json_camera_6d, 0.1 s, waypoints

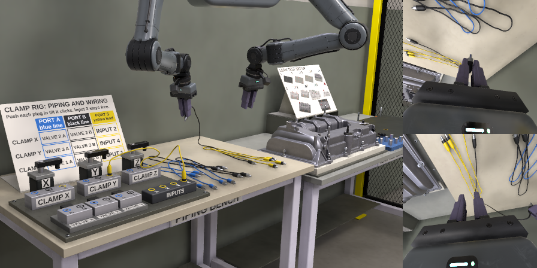R 185 -118 1920, -17 91 39, -77 13 -63, 21. L -62 -84 1891, 9 90 43, -88 -13 45, 12. Base. Camera 537, 2 -97 -22
{"right": {"position": [0.185, -0.118, 1.920], "rotation": [0.621, 0.403, -0.672, -0.766, 0.130, -0.630], "gripper": 0.021}, "left": {"position": [-0.062, -0.084, 1.891], "rotation": [-0.462, 0.418, -0.782, -0.882, -0.130, 0.452], "gripper": 0.012}, "base": [0.000, 0.000, 0.000]}

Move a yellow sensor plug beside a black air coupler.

{"right": {"position": [0.190, -0.099, 1.917], "rotation": [0.634, 0.320, -0.704, -0.765, 0.129, -0.631], "gripper": 0.021}, "left": {"position": [-0.062, -0.084, 1.891], "rotation": [-0.459, 0.414, -0.786, -0.885, -0.128, 0.448], "gripper": 0.000}, "base": [0.000, 0.001, 0.000]}
